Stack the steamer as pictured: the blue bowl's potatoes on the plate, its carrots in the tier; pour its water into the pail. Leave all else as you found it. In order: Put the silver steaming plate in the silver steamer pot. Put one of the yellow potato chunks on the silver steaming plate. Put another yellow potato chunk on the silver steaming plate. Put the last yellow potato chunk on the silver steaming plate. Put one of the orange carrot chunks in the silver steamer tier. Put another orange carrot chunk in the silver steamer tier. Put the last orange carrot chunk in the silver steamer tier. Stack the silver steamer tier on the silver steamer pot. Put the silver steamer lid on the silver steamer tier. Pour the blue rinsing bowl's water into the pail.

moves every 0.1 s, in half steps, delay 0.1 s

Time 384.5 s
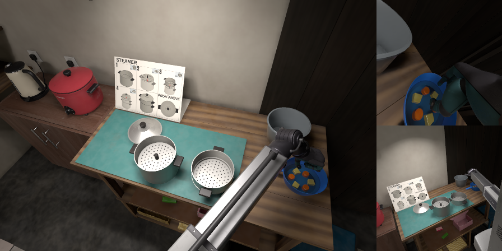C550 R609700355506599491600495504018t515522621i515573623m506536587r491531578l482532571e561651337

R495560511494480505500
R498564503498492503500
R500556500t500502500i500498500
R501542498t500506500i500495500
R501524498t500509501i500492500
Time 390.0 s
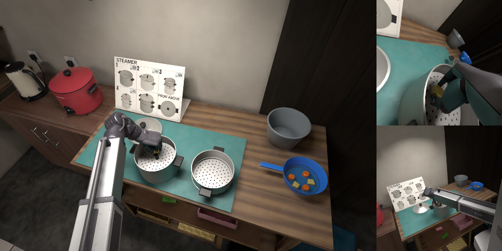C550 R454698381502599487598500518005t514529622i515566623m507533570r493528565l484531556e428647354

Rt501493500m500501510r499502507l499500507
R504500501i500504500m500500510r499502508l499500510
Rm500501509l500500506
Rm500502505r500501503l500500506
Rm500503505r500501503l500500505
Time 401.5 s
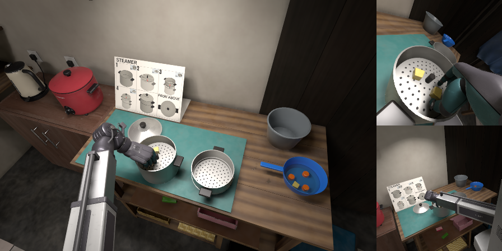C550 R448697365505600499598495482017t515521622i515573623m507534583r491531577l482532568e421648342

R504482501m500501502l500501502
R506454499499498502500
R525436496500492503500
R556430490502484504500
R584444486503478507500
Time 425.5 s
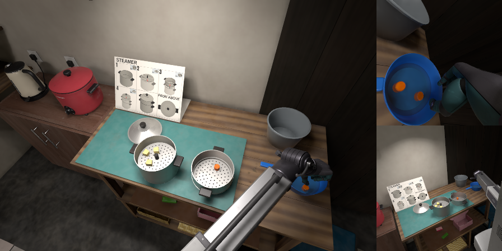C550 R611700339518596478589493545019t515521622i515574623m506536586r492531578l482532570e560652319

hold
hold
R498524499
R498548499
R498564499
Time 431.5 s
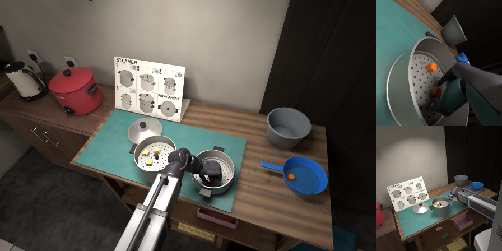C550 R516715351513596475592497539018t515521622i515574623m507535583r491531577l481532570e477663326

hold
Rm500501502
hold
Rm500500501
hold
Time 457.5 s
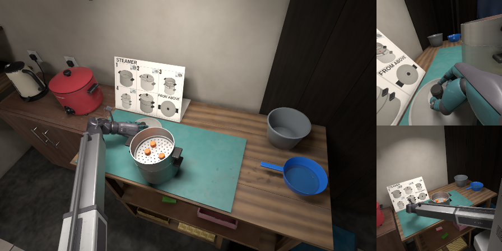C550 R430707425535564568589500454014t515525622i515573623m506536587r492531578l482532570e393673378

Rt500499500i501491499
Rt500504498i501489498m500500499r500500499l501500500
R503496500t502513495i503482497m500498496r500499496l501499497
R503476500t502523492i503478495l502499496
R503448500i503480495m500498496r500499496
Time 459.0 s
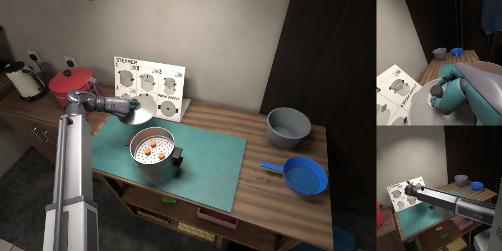C550 R434657416530565570592500460007t515527622i515567623m507532574r492528567l484530558e399629365

R546466407501492498500
R548486404500492500500
R548502401500492500500t503521493m500501498r499501498
R546516403500492500500
R546526407500494500500
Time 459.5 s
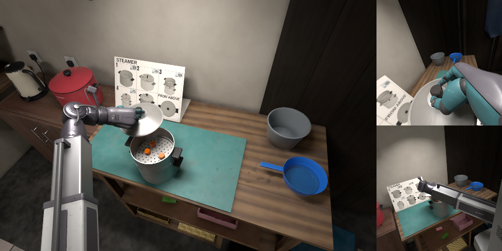C550 R445649391524564573595500468008t515527622i515567623m507532571r492528565l483531557e412623337

R542530417500494500500
R531526439
R520518461497498500500
R513510482
R506502495500500500500
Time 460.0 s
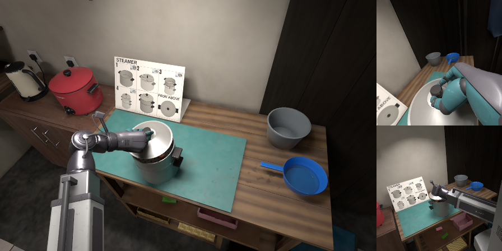C550 R454655371520564574596500474008t515527622i515567623m507533570r492529564l483531556e421630315

hold
hold
R503510502492500501500
R506520502486500502500
R506522502
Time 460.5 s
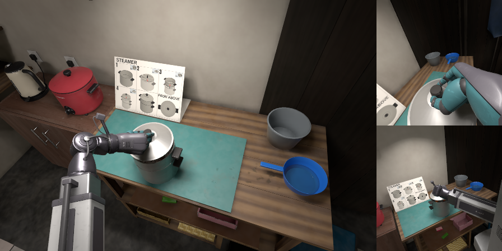C550 R454657370520566572597500474008t516527622i515567623m507533570r492529564l483531556e422630315

R503520502500500500500t502516495i502484497r500500499
R503518500504500498500t501506498i501495499
R502512497507500497500t500499500i500501500r499500500
R502506497506500499500r499500500
Rt500499500r500500499
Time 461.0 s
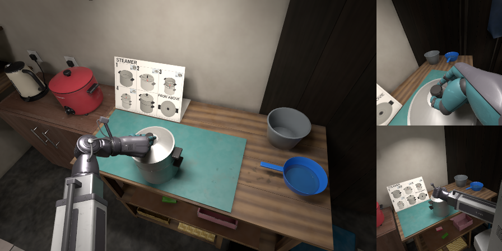C550 R455662370521566572596499474009t515526622i515569623m507533570r492529564l483531556e422634315

Rt500499500i500501500r500500499
Rt500497500i500502500
Rt500493500i500507500m500500504r500500503l500499504
Rt500491500i500510500m500501505r500499505l499500505
Rt500492500m500502512r500502509l500500506
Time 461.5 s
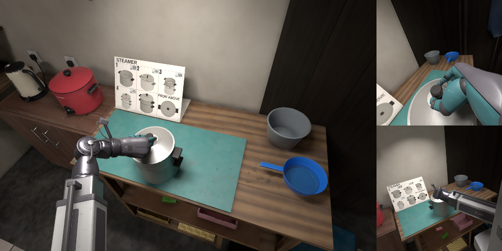C550 R455662370520566573596499474015t515522622i515572623m507533570r492529565l483531557e422635315

Rt500496500m500501507l500502507
Rm500501504r500503507l500501509
Rm500501505r499502505
R504490501t500502500i500498500m499502507l500501505
R506466499t500505500i500495500
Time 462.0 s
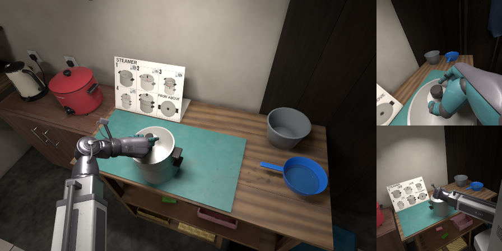C550 R455662370520566572596499474027t515515622i515580623m507534580r492531576l482532568e422635315

R520448497502506501500t500504500
R555452488504516505500i500496500m500501501
R589470482505522506500
R605492476507524507500t500501500
R607508473510522510500
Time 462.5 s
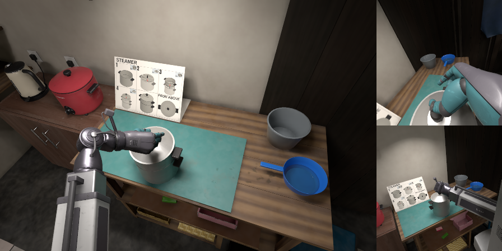C550 R466652368525565572593502465021t515519622i516575623m506536587r491532578l482532570e429626316

R610516470511522512500t500499500i500499500
R606520467511520512500t500505499i500493499m500500499r500499498
R605522466510520514500t499501500i499499500m500500501r500499500
R605524462510520514500t500504500i500496500m500500499r500499499
R604526461507522515500t500499500i500504500m500500501
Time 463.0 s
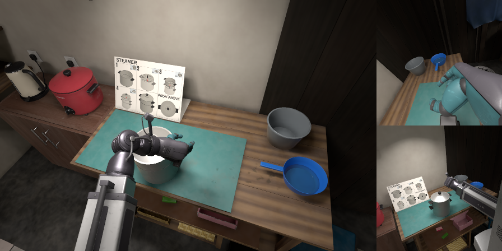C550 R494656360532561572584517448016t515522621i516571623m506536586r491531578l482532570e451628312

R602528459504522515500t500499500i500502500r500500499
R603530458502524514500
R600530455500526514500
R598528454497530515500
R594528454495532514500
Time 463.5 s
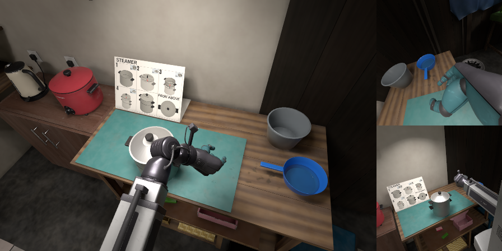C550 R522664348538563567568530433019t515521622i515574623m506536587r491531578l482532570e474630309

R592530453492534511500
R588530452488534511500
R581528454486536510500
R577526457487536508500
R572526458487536505500
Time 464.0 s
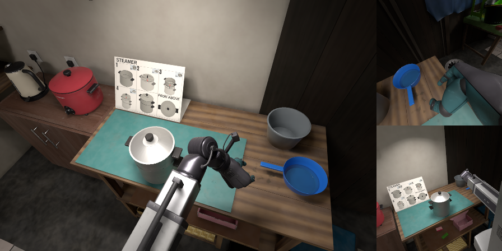C550 R546672335549573548540530414019t515521622i515574623m506536587r491531578l482532570e496632313

R567526457485536504500
R565524460485536504500
R562524461485534504500
R560526459485534504500
R562526458485536504500
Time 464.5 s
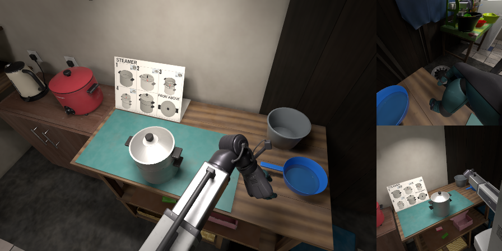C550 R565679322557580521508520402019t515521622i515574623m506536587r491531578l482532570e516638320

R560526457486536502500
R561526455486536502500
R562526451486536502500
R562528451487536501500
R560528449490534500500
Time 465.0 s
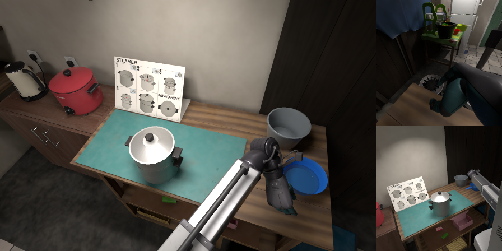C550 R581687309556582491474506404019t515521622i515574623m506536587r491531578l482532570e540646323

R553526452492530501500
R540518464496520502500
R525510478499512502500
R510504490
hold
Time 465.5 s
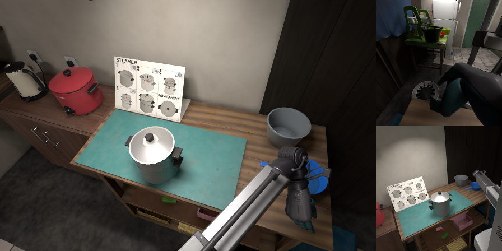C550 R593692297551582473453500412019t515521622i515574623m506536587r491531578l482532570e559652321

hold
R502500501
B503504500
B507512500
B513523499
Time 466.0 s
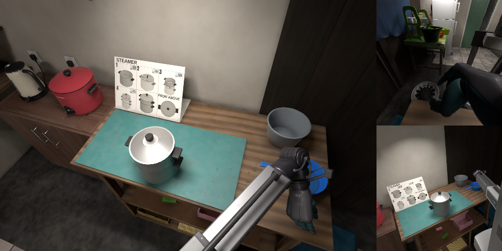C550 R593692297551582473452500412019t515521622i515574623m506536587r491531578l482532570e560652321

B519533499
B524541499
B528548499
B530553499
B531554498
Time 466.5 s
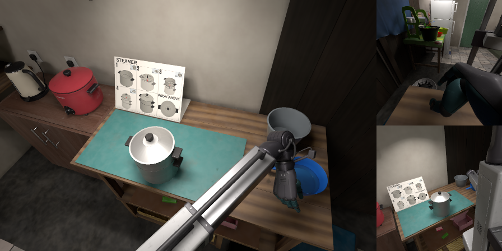C550 R586692318550582473452500412019t515521622i515574623m506536587r491531578l482532570e552652342

B532555498
B530552499
B527547499
B523540499
B518531499
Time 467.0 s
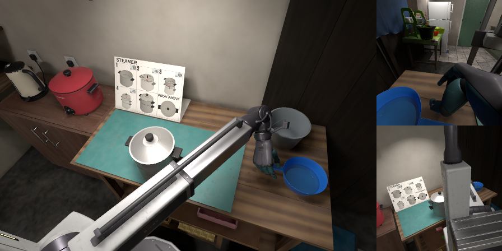C550 R575692348550582472452500412019t515521622i515574623m506536587r491531578l482532570e542652371

B512521499
R502500497500500500500 B505510500
hold
hold
hold
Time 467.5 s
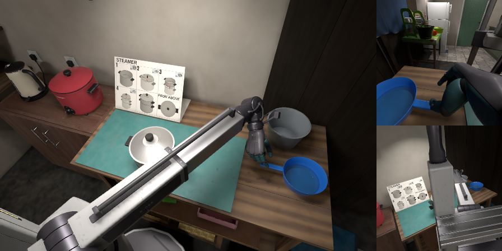C550 R571693358550582472451500413019t515521622i515574623m506536587r491531578l482532570e538652382

hold
R523500499500504500500
R546504498500506500500
R558524497500508500500
R558544497500510500500
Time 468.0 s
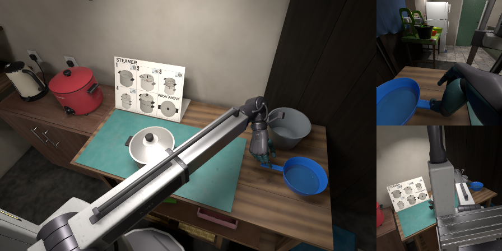C550 R576693357550582471449500414019t515521622i515574623m506536587r491531578l482532570e543653382

R540556499500508500500
R519560501t500501500i500499500
R504548501t500505500i500496500
R500534500500500500500
R498518499i500496500
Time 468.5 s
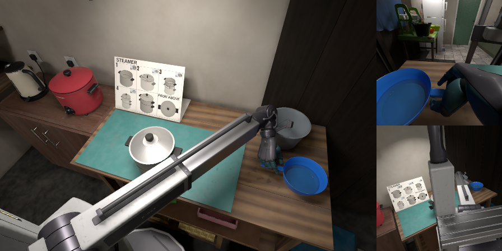C550 R585706357548582468445500417017t515522622i515573623m506536587r491531578l482532570e554665383

Rt500503501i500495500
Rt500503501i500495500
Rt500504500i500495499
Rt500505500i500495500
Rt500506500
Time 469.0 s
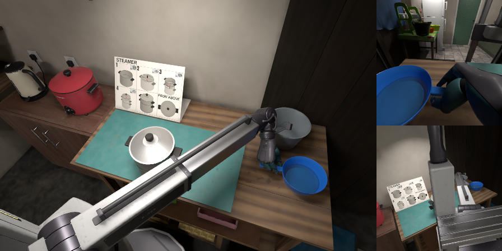C550 R584709357548582468444500417008t515528622i516565623m506536587r491531578l482532570e554667383

Rt500506498m500500499
Rt502519492i503483495m500499496r500499496l501499498
Rt504531484i505470488m500498496l501499496
Rt504531485i505469488m500498496l502499496
Rt504532484i505470487m500498496r500499496l502499496
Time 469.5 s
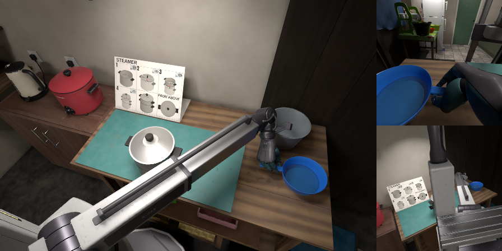C550 R584709357548582468445500417003t515531622i516562622m506535584r491531576l482532568e554667383

Rt504530485i504472488m501498496r500499496l502500496
Rt503525489i502477492m501499496l501499496
Rt504528487i504473490m500499496r500499496l501499496
Rt505531484i506470487m500499496r500499496l500499496
Rt505533483i506468486m500499496r500499496
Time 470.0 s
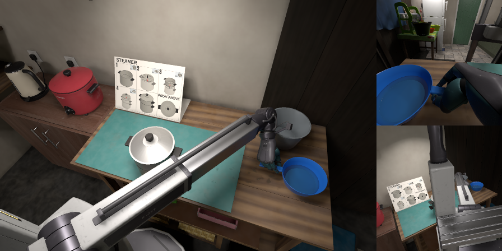C550 R584709357548582468445500417001t515532621i516563622m507533579r491530572l484530562e554666383

Rt504530485i504471488m500499496r501499496
R500500500t504531484i505470487m500499496r501500496l500501499
R500498500t505533483i506468486m500500496r500500496l500501499
R500496500i505468486r500500496l500501499
R500492500m500501498r500500496
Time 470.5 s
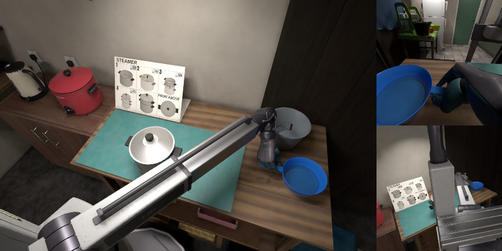C550 R584708357548582468445500417001t515531621i516562622m507532573r492529567l484531557e554666383

R500488500t505530485i505472489m500500498
R500480497501500498500t506531484i506470488r500500497
R500472497501498498500t506533483i506468487m500500499
R498464496500496497500i506468486
R497460493498492496500
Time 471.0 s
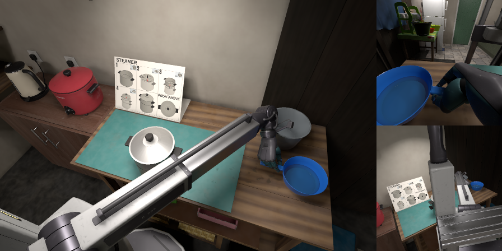C550 R584705357547583469445500416001t515532621i516563622m507532570r492529565l483531556e554663382

R497466493
hold
hold
hold
hold
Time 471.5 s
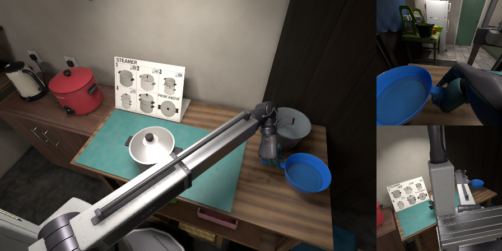C550 R584699355549582470448500415001t515531621i516562622m507532570r492528564l484531556e551657381

R498478496500494497500
R496456492500488497500
R495438487497478498500
R497428483497470498500
R499432484497466498500
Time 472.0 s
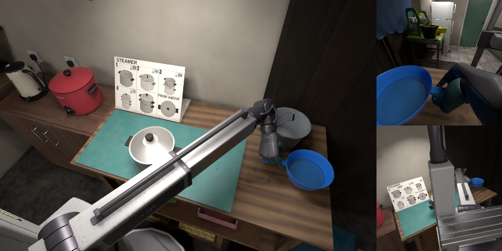C550 R583691354551582475456500410001t515531621i516562622m507532570r492528564l484531556e547651378

R502442484498466499500
R505450486498464499500
R506458487498464499500
R509464487498464496500
R514468488500464497500
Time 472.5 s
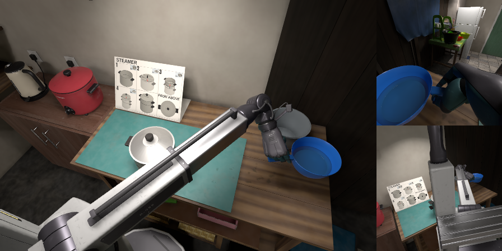C550 R584676351556583492488499401001t515531621i516562622m507532570r492528564l484531556e537638368

R515470489498464499500
R516474492498464499500
R517478493500464497500
R523480492501464498500
R525484493500464500500
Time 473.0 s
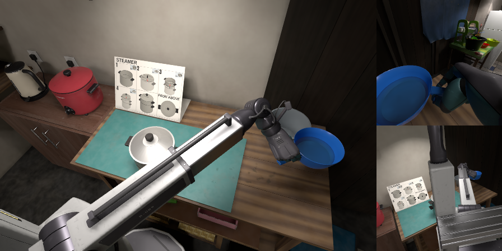C550 R589669349555583511522498403001t515531622i516562622m507532570r492528564l484531556e532632356

R526486494500464500500
R528488495501464498500
R530488496501464498500t507533483
R530490496500464500500
R530490499500464500500
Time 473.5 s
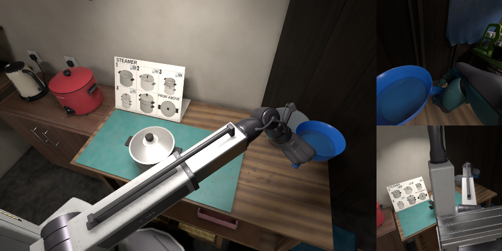C550 R596666348547584527554497416001t515531622i516562622m507532570r492528564l484531556e533629344

R533492501501464498500
R536494501501464498500
R535494503500464500500
R535494503500464500500
R535494503502464501500
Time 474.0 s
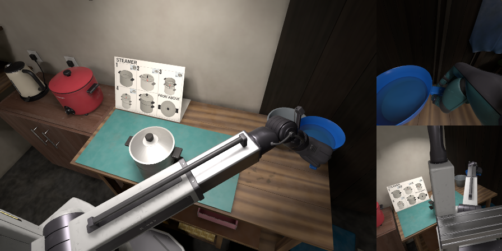C550 R604664349534585540579497439001t515531622i516562622m507532570r492528564l484531556e541627333

R537496504502464501500
R537496507501464498500
R536496508501464498500
R536496508502464501500
R536498508502464501500
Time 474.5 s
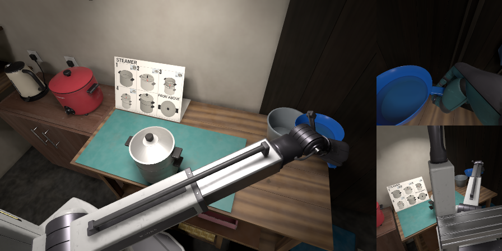C550 R613663350519586547595496469001t515531622i516562622m507532570r492528564l484531556e553626325

R535498510500464500500
R535496510500464500500
R530496509502468501500
R525496510503472500500
R517496507503480500500
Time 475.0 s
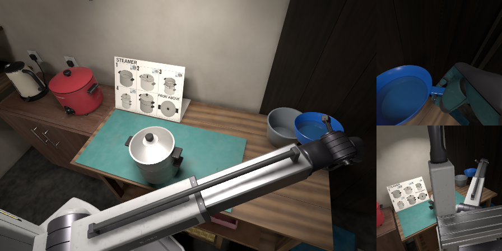C550 R622663353503588548600496502001t515531622i516562622m507532570r492528564l484531556e569625319

R509496504502488501500
R505498503502492501500
R505498503503494502500
R503498502
R502496501504500501500
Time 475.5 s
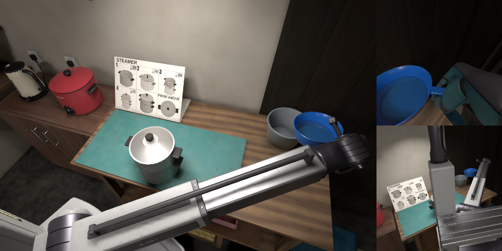C550 R625663354496588548599496514001t515531622i516562622m507532570r492528564l484531556e576625317

R499496502504500501500
hold
hold
R498492506496500499500
R496486512488500496500
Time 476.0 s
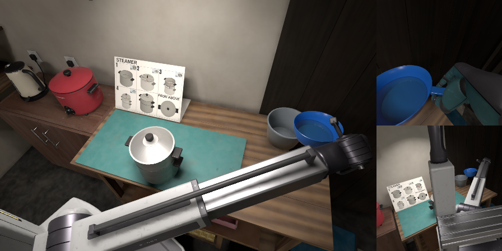C550 R625663354496587549599496514001t515531622i516562622m507532570r492528564l484531556e576625317

R492478521479500495500t508533483
R489474529471500492500
R490470532468500490500
R490468535466498489500
R495466535468494487500
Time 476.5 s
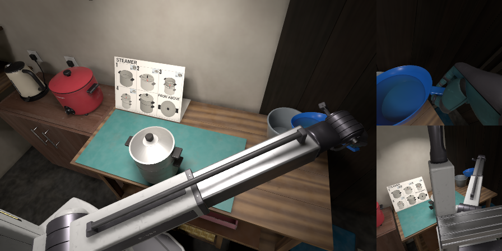C550 R623658359502596528599493516001t516531622i516562622m507532570r492528564l484531556e572616330

R499464536468492487500
R499466536469492488500
R497472535474494489500
R494476533478494489500
R495480528480494491500
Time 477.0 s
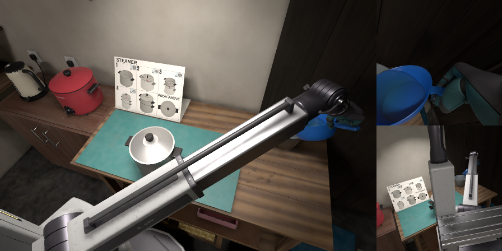C550 R623650367514599498596487525001t516531622i516562622m507532570r492528564l484531556e568608348

R494482530481494492500
R494484530481496492500
R491488530481496492500
R491490530481494489500
R490490532481494489500
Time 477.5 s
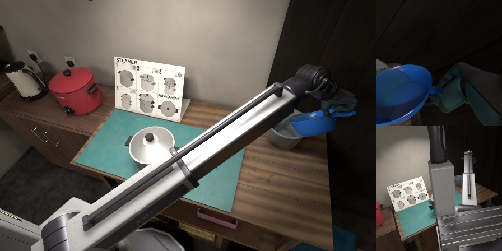C550 R621646374523595479593485532001t518531622i516562622m507532570r492528564l483531556e564606361

R490490532481496489500t504533483
R489494534481496489500
R489496534481494489500
R487498532481494489500t502533483
R486500534483496490500
